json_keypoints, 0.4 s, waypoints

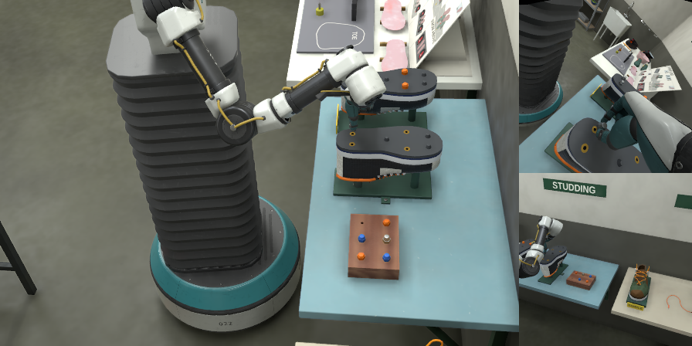R 436 -291 202, 0 1 -100, 1 100 1, 5, tips 15 33 125, 16 59 126, 7 46 63, -10 43 56, -22 42 51. Base. Camera 264 -1600 1338, -4 71 -70, 100 -2 -8
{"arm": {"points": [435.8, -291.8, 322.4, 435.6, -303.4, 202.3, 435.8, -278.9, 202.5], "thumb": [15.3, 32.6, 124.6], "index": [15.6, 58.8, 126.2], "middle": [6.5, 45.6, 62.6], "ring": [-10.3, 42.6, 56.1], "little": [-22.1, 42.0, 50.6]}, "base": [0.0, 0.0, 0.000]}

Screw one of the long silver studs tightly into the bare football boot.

{"arm": {"points": [436.0, -292.8, 307.3, 436.0, -302.1, 187.3, 436.1, -282.1, 187.4], "thumb": [16.0, 45.4, 120.7], "index": [17.7, 45.1, 121.6], "middle": [6.5, 45.5, 62.4], "ring": [-10.6, 42.0, 55.8], "little": [-21.7, 42.0, 50.4]}}
